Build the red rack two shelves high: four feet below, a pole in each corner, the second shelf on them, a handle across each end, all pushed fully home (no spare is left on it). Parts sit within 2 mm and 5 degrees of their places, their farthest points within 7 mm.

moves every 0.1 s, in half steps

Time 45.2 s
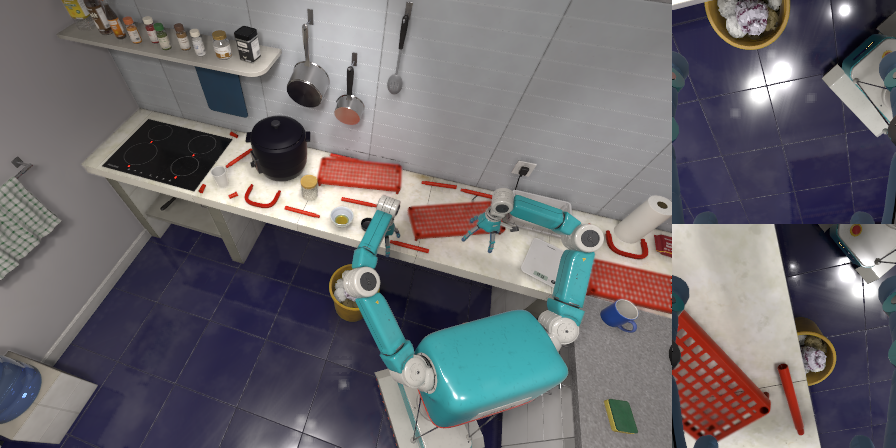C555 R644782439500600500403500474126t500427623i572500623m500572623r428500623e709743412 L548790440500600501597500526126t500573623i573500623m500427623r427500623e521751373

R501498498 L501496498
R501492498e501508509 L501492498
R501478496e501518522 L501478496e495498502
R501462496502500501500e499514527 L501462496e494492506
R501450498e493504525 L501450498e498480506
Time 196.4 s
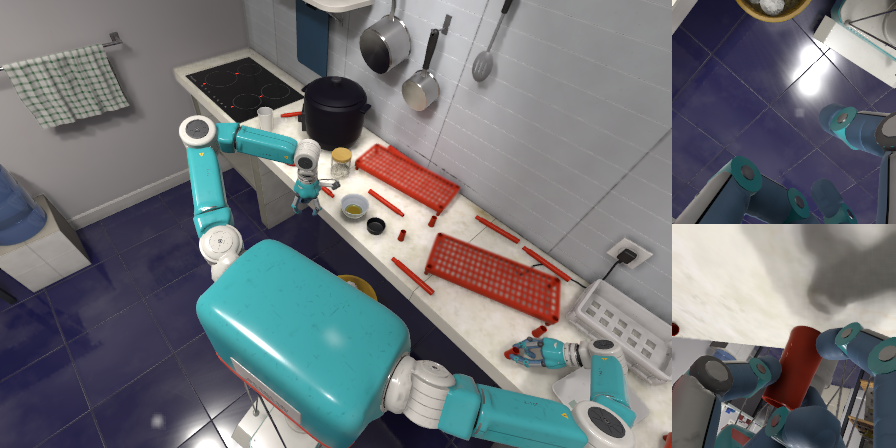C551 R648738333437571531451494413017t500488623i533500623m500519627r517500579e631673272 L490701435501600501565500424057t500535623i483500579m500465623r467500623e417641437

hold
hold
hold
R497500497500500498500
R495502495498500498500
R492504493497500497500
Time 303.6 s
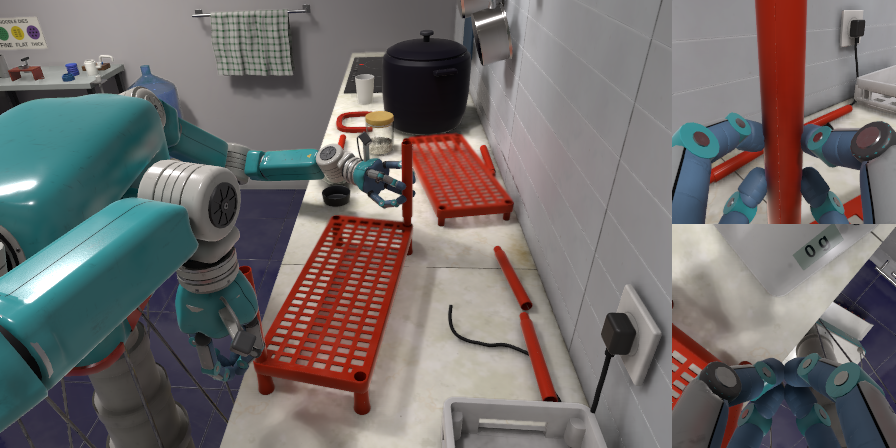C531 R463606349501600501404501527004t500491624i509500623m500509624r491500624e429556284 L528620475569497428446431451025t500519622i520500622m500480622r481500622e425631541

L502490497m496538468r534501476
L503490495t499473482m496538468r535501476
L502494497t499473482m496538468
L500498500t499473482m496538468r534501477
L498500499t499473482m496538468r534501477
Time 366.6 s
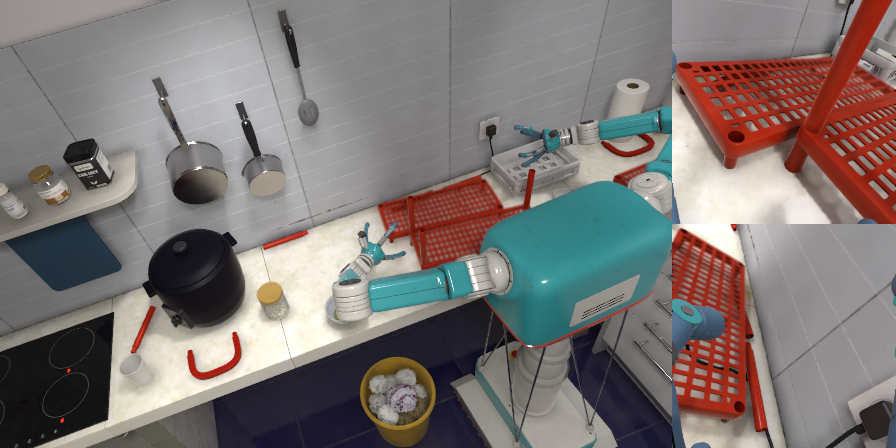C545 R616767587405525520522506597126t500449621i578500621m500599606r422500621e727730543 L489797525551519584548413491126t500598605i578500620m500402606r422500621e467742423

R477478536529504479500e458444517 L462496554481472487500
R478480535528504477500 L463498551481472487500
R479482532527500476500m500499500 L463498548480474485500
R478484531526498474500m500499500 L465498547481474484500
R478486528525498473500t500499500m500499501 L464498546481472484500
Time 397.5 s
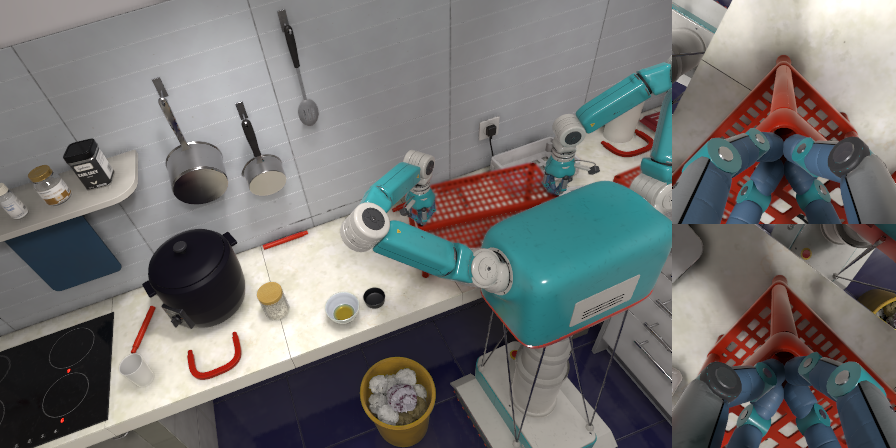C545 R622758516499600501401499488003t500492623i509500624m500509624r491500623e686669512 L520758503499600502401499488004t500509623i509500624m500491623r491500624e482698441

hold
hold
R499500498 L499502498
R499502498
R502502499500500497500 L502502499
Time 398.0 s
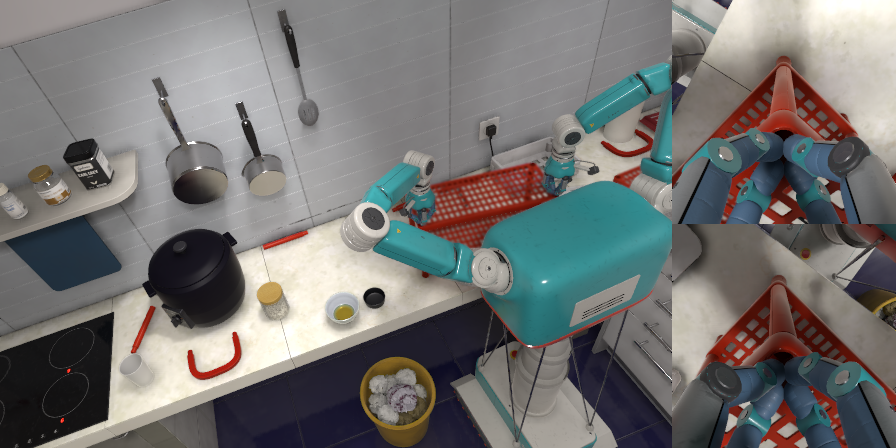C545 R622758516499600501401499488003t500492623i509500624m500509623r491500623e685669512 L520758503499600502401499488004t500509623i509500624m500491623r491500624e482698441

R502502499 L502504499
R499508498 L500508500
R499512498 L500512500
R502514499 L502514499
R502516499i499500500 L500516497m500501500
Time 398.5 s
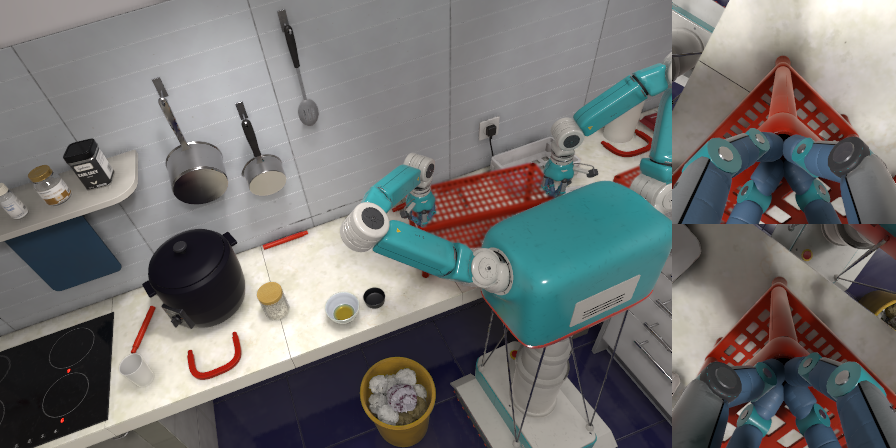C545 R622761516499600501401500488002t500492623i509500623m500508623r491500623e683668512 L521760503499600502401499488004t500508623i509500624m500491623r492500623e481698442

R502520499i498500500r501500501e484498499 L500522497
R500522500m500501501e483498497 L499524498r499500500
R500528497m500502502e480500500 L498530497i499500500
R502532499m500503503r501500502e476500505 L496536498i499500500m500499502r497500502
R500534500496500498500t500499500r502500502e476502507 Lt500501501m500501502r496500503
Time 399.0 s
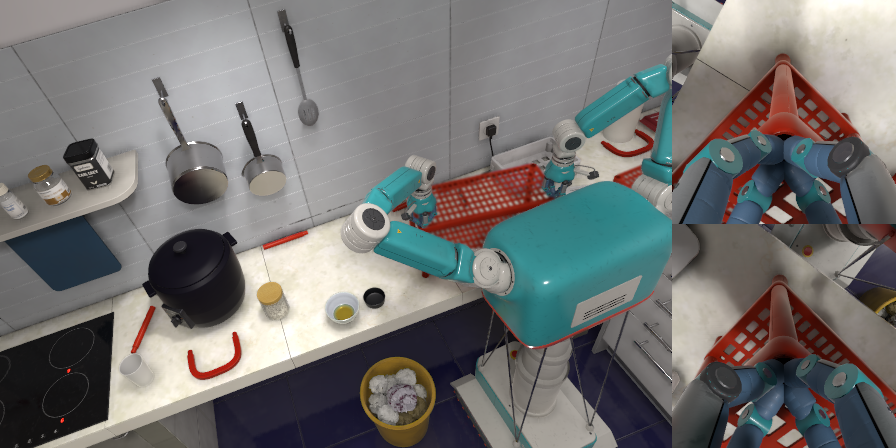C545 R622761516498600503401498487001t500492623i508500623m500507622r492500622e682668511 L521761503499600504401499488002t500508623i508500623m500493621r493500621e481699442

R495500503499500498500e500502500 L495500503500500500500t500502502m500502502r498500503
R496500505i501500500m500502502r498500502e498500501 Li501500501m500503501r500500502
R497504502500500500500r497500500 Lt500502501m500501501r500500502
Rm500500499 Lt500501500m500498500r501500500
Rr496500499 L499506498497500500500t500501499i499500499m500497499r501500499
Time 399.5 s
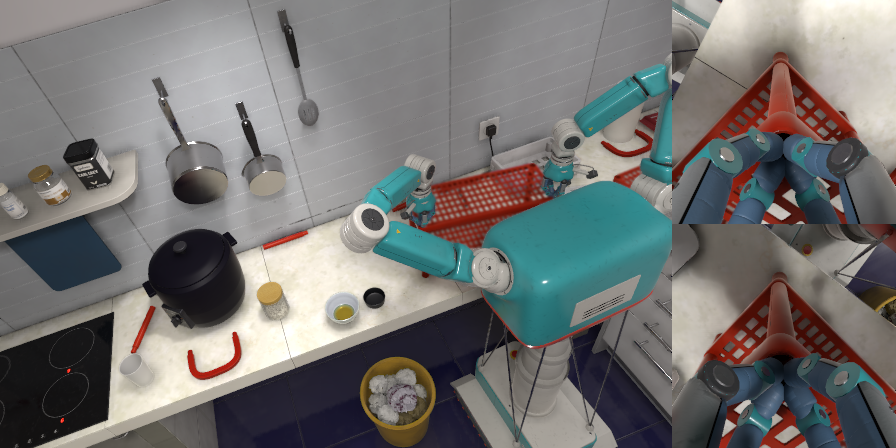C545 R621761517498600503401498487004t500491623i508500623m500508623r491500623e682668511 L521761503499600504401499488002t500509624i509500624m500493624r492500624e481699441

Rm500500499 Lt500500498
Rr498500500 Lm500499500r500500498
R502500499r501500500 L500500497
R503492500499500498500i501500502m500500501r502500501 L499490496496500501500t500500501
R504486499498500497500r504500501 L498482497493500500500m500500502r500500501
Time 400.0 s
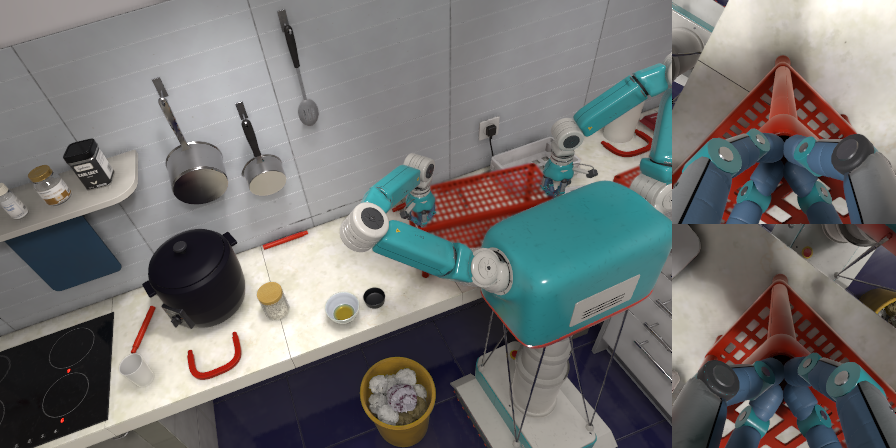C545 R622760517499600502401499487005t500491623i509500624m500509623r490500623e683668511 L520760503499600501401499488005t500509623i509500623m500491623r491500622e481698442

R505482497r502500501 Lm500501501
R503484498499500498500i499500499r501500500 L502494499m500501500
R502490499
Lr501500500
hold
hold
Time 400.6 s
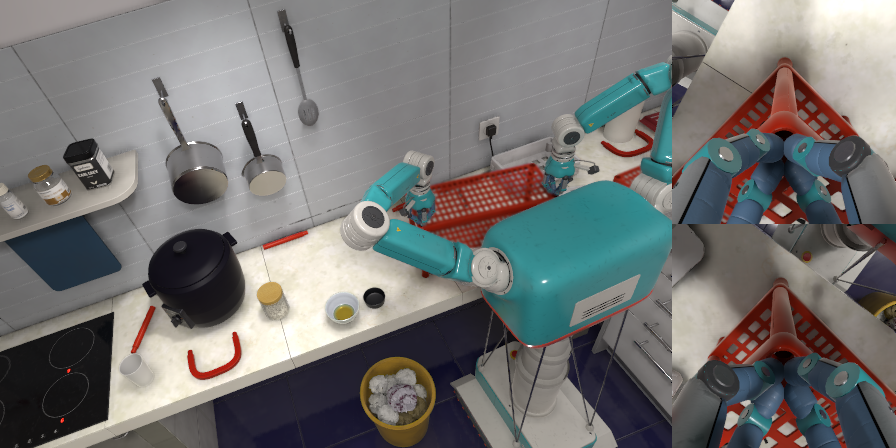C545 R622758517500600501401500487005t500491623i509500624m500509624r491500624e684668511 L520759503499600500401499488005t500509623i509500623m500491624r491500623e482698442

R496496522 L496494522
R493496549 L493490549
R489498574 L491490573
R488498587 L488492587
R488498593 L486496594503500500500e527490572
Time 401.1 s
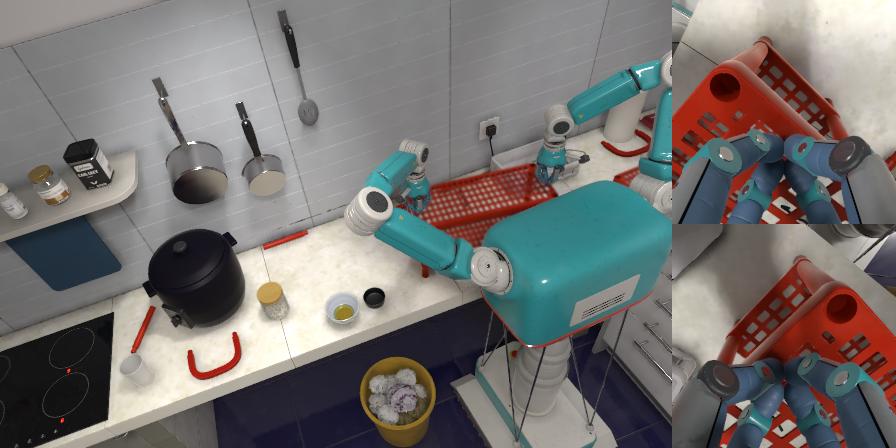C545 R620758531500600500401500487005t500491623i509500624m500509624r491500624e683671518 L519757518499600500401499488005t500509623i509500623m500491624r491500623e485695454

R488500593 L486498594
R488502587 L488502587
R489504574 L490504576
R493508552 L493506552
R497510527 L497508527503500500500
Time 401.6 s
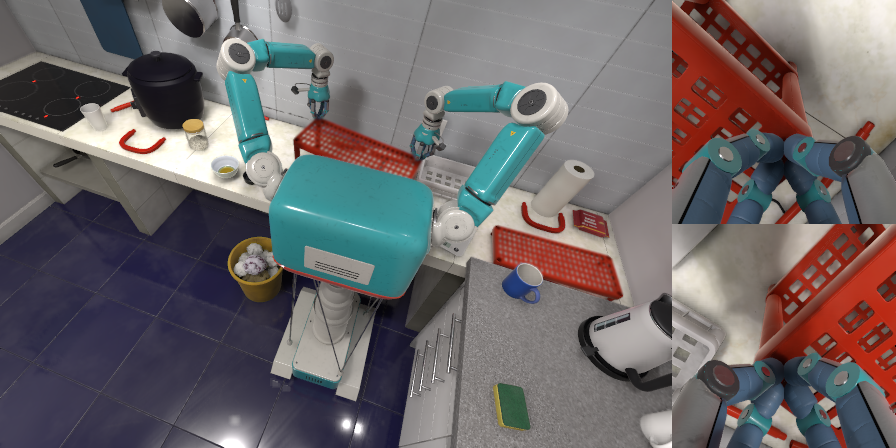C551 R591671468500600500413500549005t500491623i509500624m500509624r491500624e626589412 L501671518500600500413500549005t500509623i509500623m500491624r491500623e441609477

R504508508 L504510508
R500508500 L500510500
R499512497 L499512497
R499514497 L499512497
R501520498t500501500 L498518499t500499500
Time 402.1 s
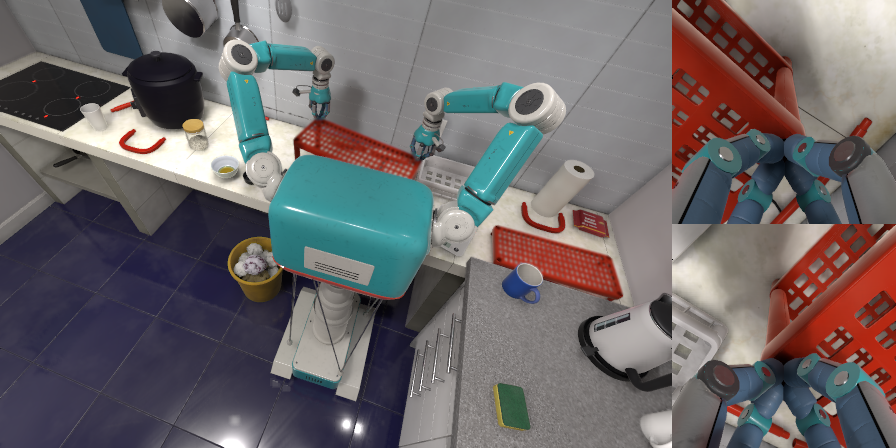C551 R591673469500600502413500549003t500491623i508500623m500508623r491500624e626590413 L502673519501600502413500550003t500509623i509500623m500492623r491500623e442610478

R501526498 L498524499
R503530497r501500499 L496530499t500499500i500500501m500499500
R503534499i502500502m500503502 L496534501m500498501
R503536499496502501500m500503503 L496534501m500496502
Lt500501501m500495504
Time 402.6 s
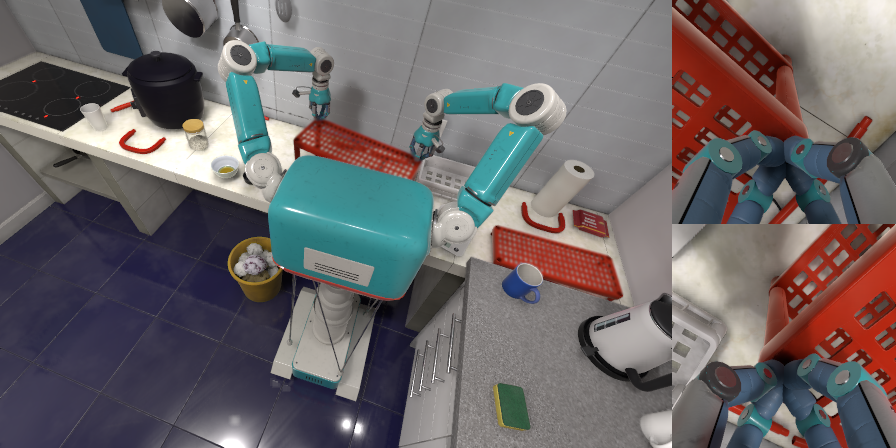C551 R591674469500600503413498549001t500492623i507500622m500507622r492500623e627590414 L502674518502600503413500550001t500507623i507500622m500493622r492500623e442610478

hold
R503532499 L497532503
R503522499 L497522503t500501500i502500502m500498502
R503510499 L497508503t500502500i504500503m500496503
R503496499 L497492503i505500504m500495504
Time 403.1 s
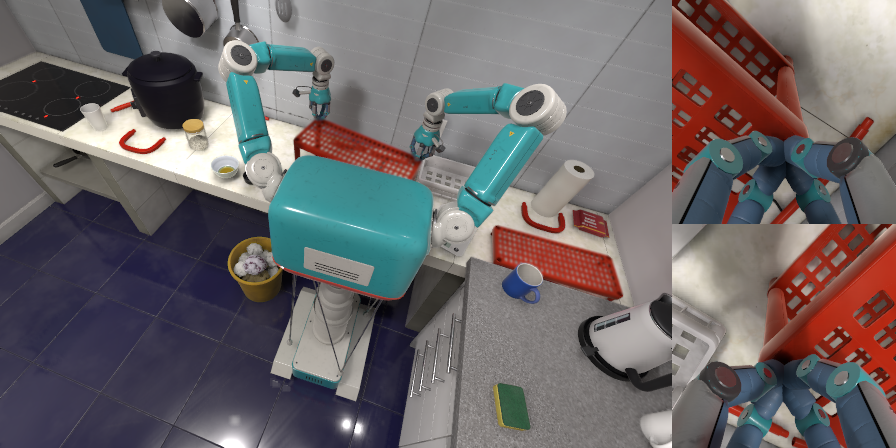C551 R591673469499600502413498549001t500492623i507500622m500507622r491500623e627590413 L502674518501600502413500550002t500508623i507500622m500493622r491500623e442610478

R503482499t500499500m500502502 L497480503i506500504m500495504
R501482498m500502501r501500500 L498480499t500499500i502500501m500496502
Ri499500500m500500499 Lt500499500i498500499m500501499
Ri499500499m500499499 Li497500498m500503498
Lm500503498
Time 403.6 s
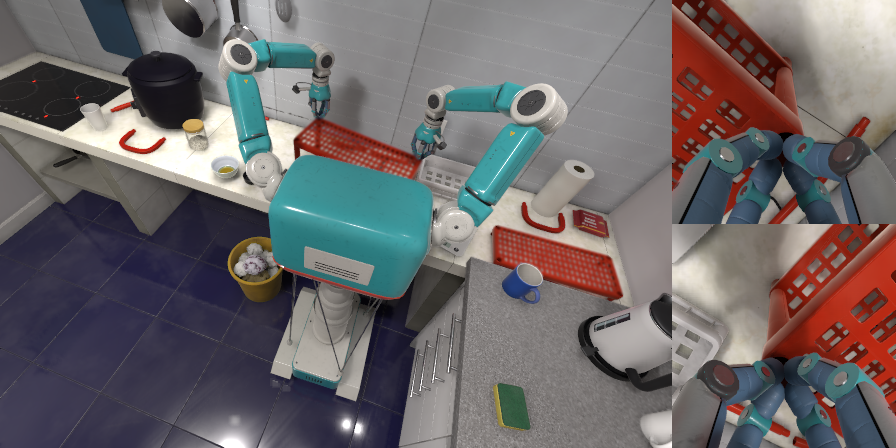C551 R592671469500600501413499549005t500491623i509500624m500509624r491500623e627590412 L502671519500600501413500550006t500509623i510500624m500489625r491500623e442609477

R498496499 L501496498
R499486497 L501486498i499500499
R499474497 L501474498
R501454498 L499454497
R500434500e507496483 L498436499e509478486
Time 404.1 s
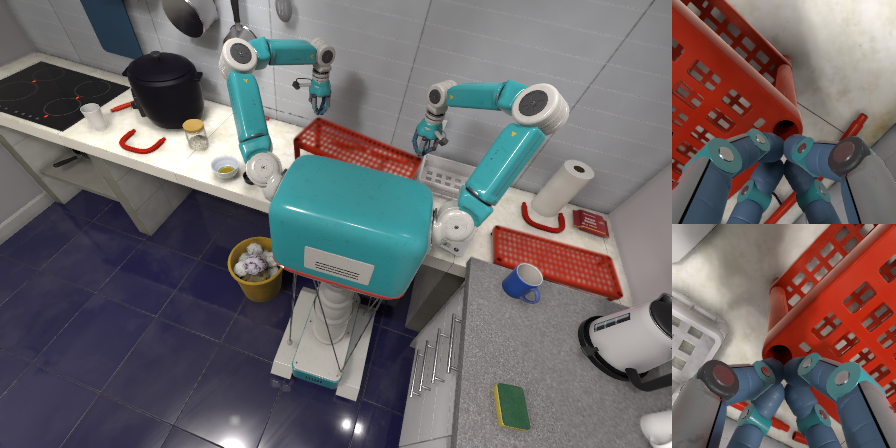C551 R592667469500600501413499549005t500491623i509500623m500509624r491500623e627589410 L502667519500600501413500550004t500509623i509500623m500491624r491500623e442608476

R499424497e513500487 L498426499
R501424498498500499500e508498488 L498424499497500501500
R501442498 L498442499
R498460499 L497462501
R500480500 L500480500
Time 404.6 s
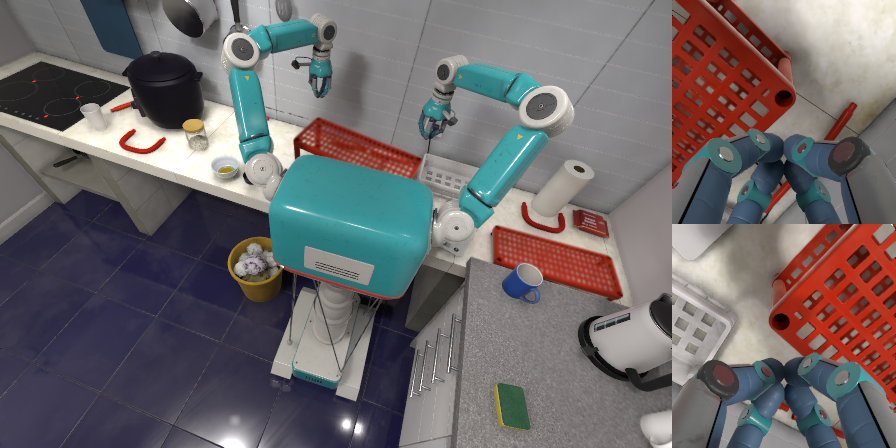C551 R592650469500600500413500549005t500491623i509500623m500509624r491500623e628588407 L502650519500600500413500549004t500509623i509500623m500491624r491500623e445603473

R501492498 L501492498
hold
hold
hold
B499500496
B497500489
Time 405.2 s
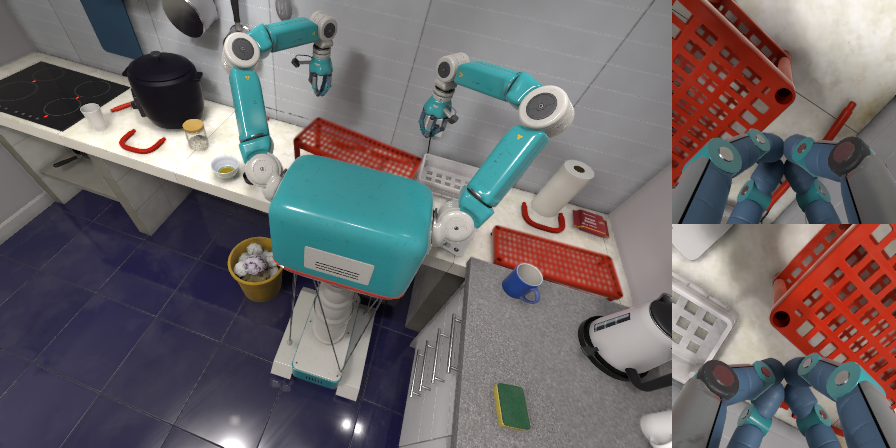C551 R592648469500600500413500549005t500491623i509500623m500509624r491500623e628588407 L502648519500600500413500549004t500509623i509500623m500491624r491500623e445603473

B495500480
R500498494 B492500472
L501496496 B490499465
B489498457
B487497449
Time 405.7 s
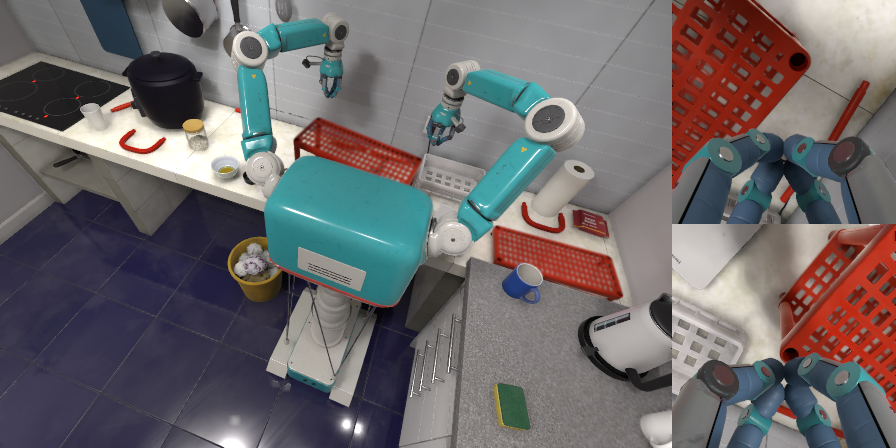C551 R597648458500600500418500558005t500491623i509500623m500509624r491500623e627588393 L512648517500600500419500558004t500509623i509500623m500491624r491500623e452603477

L502500501 B484496441
B483495432
R499496496 B482494421
L503498499 B480492413
B479491404
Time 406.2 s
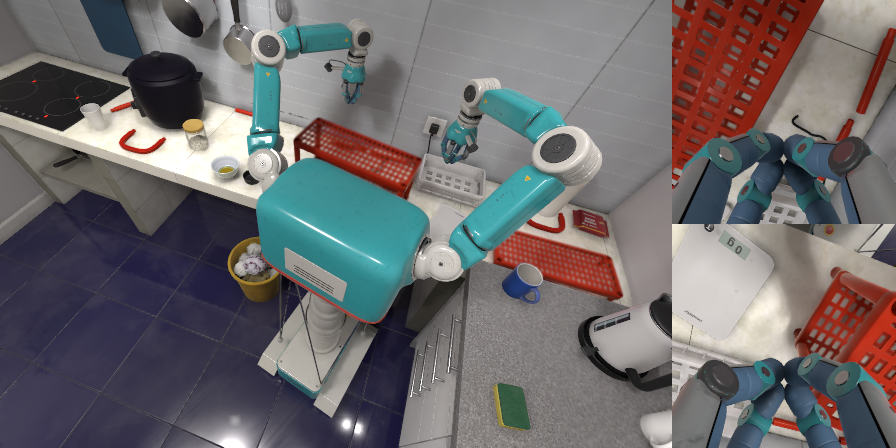C551 R604648435500600500431500572005t500491623i509500623m500509624r491500623e620588366 L532648510500600500431500572004t500509623i509500623m500491624r491500623e465603482

R499498497500502500500 B479490397
B479488394
L502498501 B479486391
B479485388
B480483389
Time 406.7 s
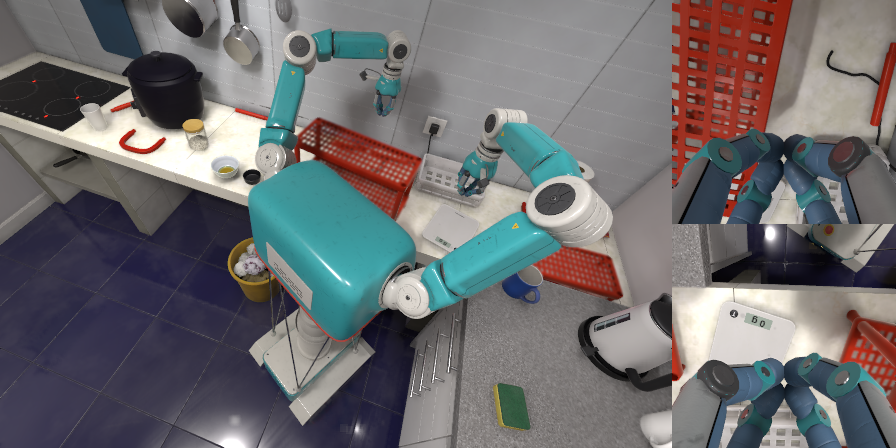C551 R607648405500600500453500588005t500491623i509500623m500509624r491500623e602588330 L557648495500600500452500588004t500509623i509500623m500491624r491500623e488603487

R500498500 B480481390
B481479391
B481478393
L500498500 B481476396
B482474400
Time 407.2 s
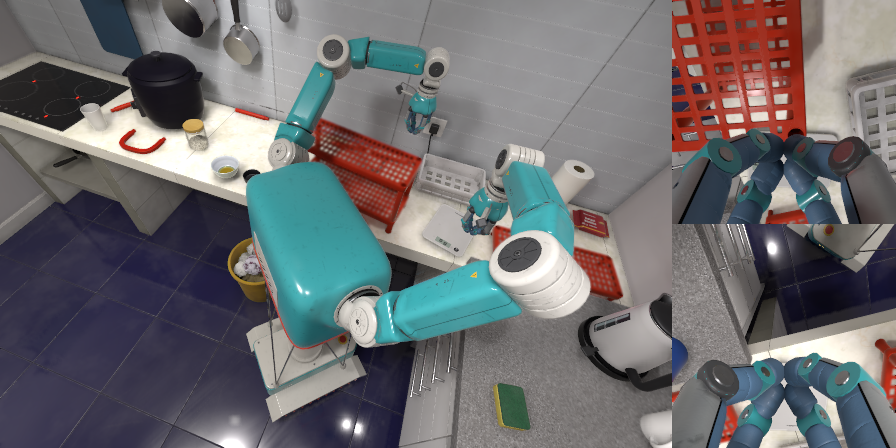C551 R602648371500600500481500598005t500491623i509500623m500509624r491500623e576588301 L582648472500600500480500598004t500509623i509500623m500491624r491500623e513603485

R500498500 B483472404
B484470408
B484468413
B486467419
B487465426
